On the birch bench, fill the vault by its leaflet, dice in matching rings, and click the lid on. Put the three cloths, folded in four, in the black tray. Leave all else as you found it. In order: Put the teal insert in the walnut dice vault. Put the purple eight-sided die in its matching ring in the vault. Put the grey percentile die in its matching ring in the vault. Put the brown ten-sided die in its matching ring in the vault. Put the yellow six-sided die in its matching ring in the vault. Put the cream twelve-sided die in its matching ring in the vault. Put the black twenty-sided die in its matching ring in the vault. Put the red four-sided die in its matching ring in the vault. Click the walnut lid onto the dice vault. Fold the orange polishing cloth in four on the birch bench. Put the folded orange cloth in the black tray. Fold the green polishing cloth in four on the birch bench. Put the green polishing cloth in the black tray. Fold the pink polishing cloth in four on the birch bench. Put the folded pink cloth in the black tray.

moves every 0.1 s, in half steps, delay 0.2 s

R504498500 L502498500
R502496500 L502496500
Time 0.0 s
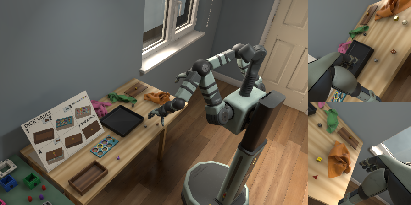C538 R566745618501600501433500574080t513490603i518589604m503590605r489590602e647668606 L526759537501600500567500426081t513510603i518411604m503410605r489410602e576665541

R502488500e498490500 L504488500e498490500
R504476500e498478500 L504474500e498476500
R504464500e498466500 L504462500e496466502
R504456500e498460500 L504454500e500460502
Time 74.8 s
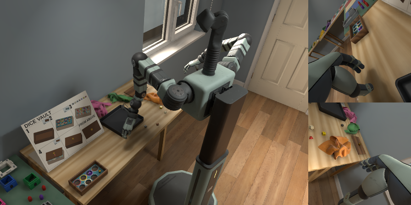C538 R593746664500600500400500508080t513490603i518589604m503590605r489590602e656657621 L482779524500600500531501595036t512485604i520436605m505436605r492466555e495664548

L557498572500488500500
L557498572502488500500
L557498572502488500500e521520515
L555504568500488500500e515532513
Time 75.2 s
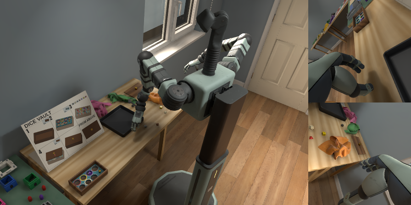C538 R593746664500600500400500508080t513490603i518589604m503590605r489590602e656657621 L494778540500600500522500598036t512485604i520436605m505436605r492466555e503664553

L549520562500492498500e521552517
L542538552500496498500e521564519
L532542537502498500500e517566513
L519536521e512554509
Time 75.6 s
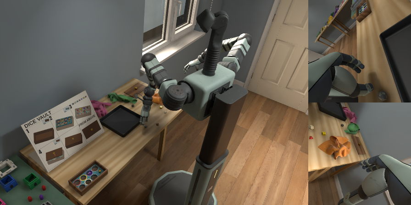C538 R593746664500600500400500508080t513490603i518589604m503590605r489590602e656657621 L505780555500600500514500599036t512485604i520436605m505436605r492466555e507670556

L508520508
L502508500500500500500
hold
hold
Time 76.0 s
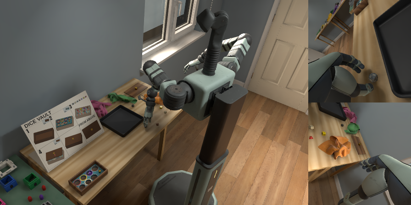C538 R593746664500600500400500508080t513490603i518589604m503590605r489590602e656657621 L510787561500600500513500599036t512485604i520436605m505436605r492466555e510681558

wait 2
L498498496
hold
L498498496
hold
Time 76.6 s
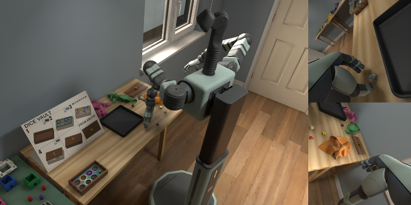C538 R593746664500600500400500508080t513490603i518589604m503590605r489590602e656657621 L510787561500600500513500599036t512485604i520436605m505436605r492466555e510681558

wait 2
L500502498
L500506496500498500500
L500508496500496500500
L498508496
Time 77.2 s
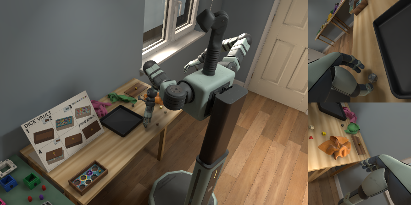C538 R593746664500600500400500508080t513490603i518589604m503590605r489590602e656657621 L510787561500600500513500599036t512485604i520436605m505436605r492466555e510681558

L498510496500496500500
L498510496
L498510496
L500508496
